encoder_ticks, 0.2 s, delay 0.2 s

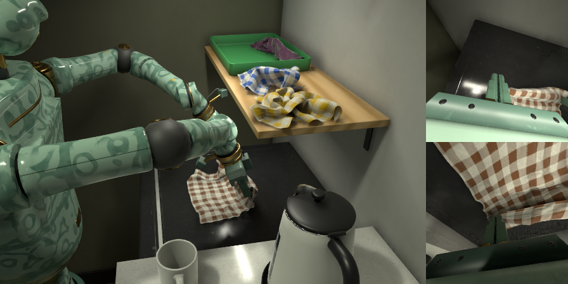R joints 103 -3 -119 64 -115 71 -119, 605 12 65, 36 -5 -93, 14 99 1, 2. L joints 98 47 -104 102 67 -68 -90, 617 236 118, 64 0 -77, 0 -100 1, 2. Torso joints 323. Base. Camera 348 -768 679, 18 86 -48, 98 -21 -1
3216,2018,696,2780,745,2860,693,2,3164,2583,862,3211,2813,1279,1025,2,323,0,0,2048

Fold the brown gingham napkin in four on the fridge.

3226,2043,724,2814,831,2926,617,1,3204,2624,857,3297,2922,1203,1037,2,323,0,0,2048
